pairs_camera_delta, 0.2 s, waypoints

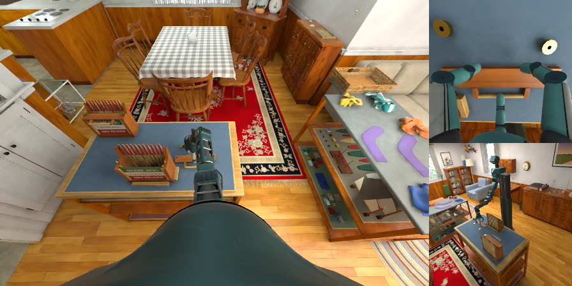R -119 70 924, 0 59 81, 89 37 -27, 81, tips 0 -49 152, 42 24 152, -42 24 152. Base. Camera 1692, 0 -59 -81

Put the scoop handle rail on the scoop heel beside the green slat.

position x=+0 y=+9 z=+10 rotation rx=+0.0 ry=-0.2 rz=-0.3 grip=+1 thumb thumb_x=+0 thumb_y=+0 thumb_z=+0 index index_x=+1 index_y=+0 index_z=+0 middle middle_x=+0 middle_y=+0 middle_z=+0 | base forward=+0 left=+0 turn_left=+0.0
